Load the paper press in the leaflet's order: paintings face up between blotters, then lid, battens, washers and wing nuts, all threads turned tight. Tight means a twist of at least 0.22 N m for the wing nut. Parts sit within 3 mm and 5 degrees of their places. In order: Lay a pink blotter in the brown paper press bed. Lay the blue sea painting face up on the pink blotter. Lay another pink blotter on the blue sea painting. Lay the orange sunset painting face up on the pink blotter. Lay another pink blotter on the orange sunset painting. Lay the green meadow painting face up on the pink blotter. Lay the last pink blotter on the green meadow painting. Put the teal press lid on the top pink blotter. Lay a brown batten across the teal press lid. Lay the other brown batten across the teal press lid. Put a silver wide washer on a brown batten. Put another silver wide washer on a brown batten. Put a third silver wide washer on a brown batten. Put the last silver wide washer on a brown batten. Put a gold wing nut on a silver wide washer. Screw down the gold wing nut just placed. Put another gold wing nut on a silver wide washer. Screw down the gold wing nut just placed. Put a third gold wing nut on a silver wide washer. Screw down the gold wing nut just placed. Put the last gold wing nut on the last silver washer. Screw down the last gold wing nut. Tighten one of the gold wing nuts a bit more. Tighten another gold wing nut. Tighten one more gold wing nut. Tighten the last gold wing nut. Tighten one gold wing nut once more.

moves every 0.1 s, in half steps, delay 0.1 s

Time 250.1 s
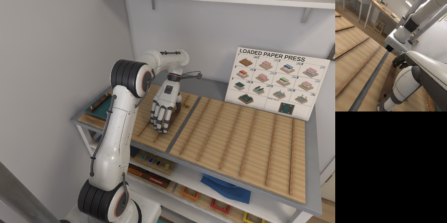C541 R495673439499600500457500410136t522481672i530657671m505658672r483653671l460651643e470577380

R405468522
R403468523
R403468523
R401470523500500503500
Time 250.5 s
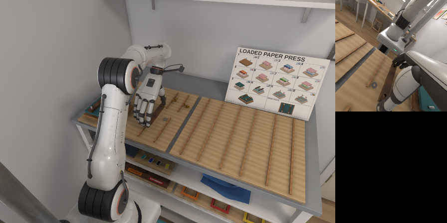C541 R474667444500600500457500410136t522481672i530657671m505658672r483653671l460651643e461575379

R402472522
R405470522
R405470522
R403470523
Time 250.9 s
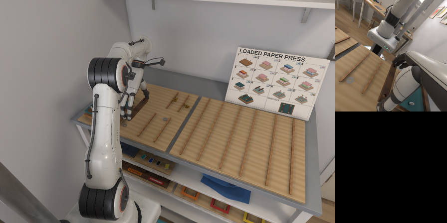C541 R453660450500600499457499410136t522481672i530657671m505658672r483653671l460651643e453575381

R403472523t499507502m500495502
R414480520
R424490516
R448504511
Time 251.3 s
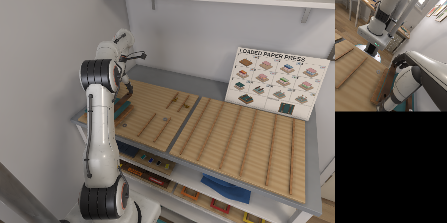C541 R431655455500600499457499410136t522480672i530657672m505657673r483653671l460651643e446578385

R474514507
R491512502
hold
R503498497501498502500
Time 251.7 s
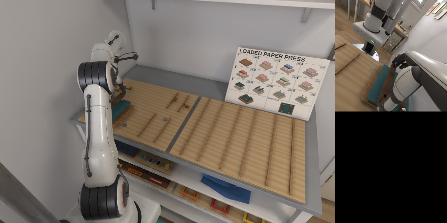C541 R423657457500600499457499410136t521480672i530657672m505657673r483653671l460651643e443581387

hold
hold
hold
R503502497500500503500
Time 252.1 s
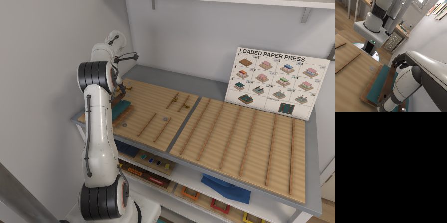C541 R423657457499600499458499409136t521480672i530656672m505657673r483653671l460651643e443581387

R503506497
R503510497
R500510497
R500508497
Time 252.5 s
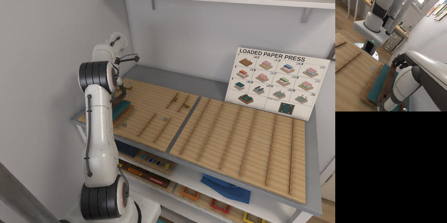C541 R424659457498600499458498409136t521480672i530656672m505657673r483653671l460651643e443581387

R500508497
R500510497
R500510497t501508502
R500508497501500502500i499491504
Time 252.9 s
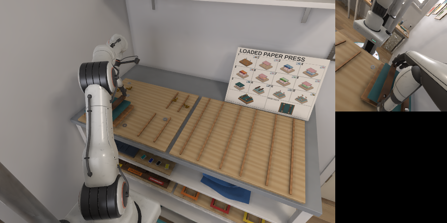C541 R423661457498600499457498410136t521480672i530656672m505657673r483653671l460651643e443581388

R502508496
R502508496
R502510499
R500510497
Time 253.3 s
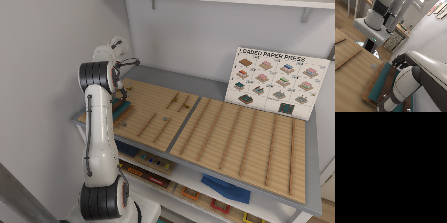C541 R423664457498600499457498410136t522480672i530656673m505657673r483653671l460651643e443581388

R500508497
hold
R503502497
hold
R500498497t499508502m501497501
hold
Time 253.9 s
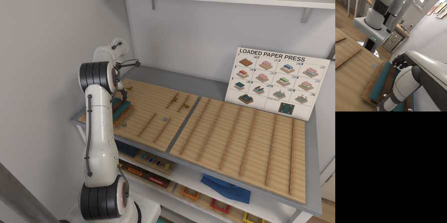C541 R423665457498600499457499410136t522480672i529656673m505657673r483653671l460651643e443582388

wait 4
Ri500492502
Rt499503501i500496501m500499500
Rt500499500i500501500m500501500
Rt500499499m500501499r500501499l500501499
Rt500499499i500502499m500502499r500502499l500502498
Rt500498498i500502498m500502498r500504498l500503498
R503498497t500497498i500503498m500503498r500504498l500504498
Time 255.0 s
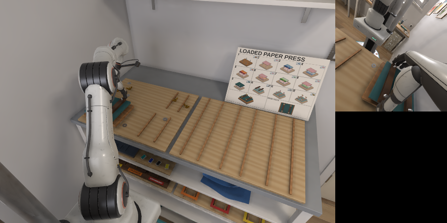C541 R423665457498600499457498409136t522478671i530659671m506659672r483655670l460652642e443582388

Rt500497498m500501499r500504497l500504498
Rt500497499m500501500r500505497l500504497
Ri500499500
Ri500499500r500502499
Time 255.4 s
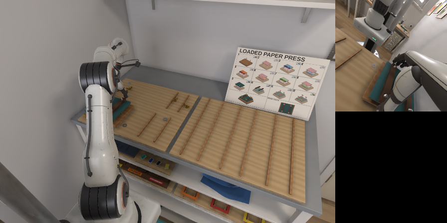C541 R424665457498600499457498409136t522474669i530661670m506661671r483661666l460656640e443582388

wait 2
R500486497
R500472497
R500462497
R500460497
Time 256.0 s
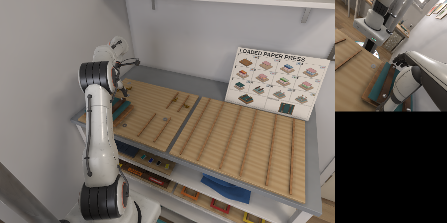C541 R424662457498600500458499409136t522473669i530660670m506661671r482662666l461655640e443581388

R502466499
R502476499
R500488497
hold
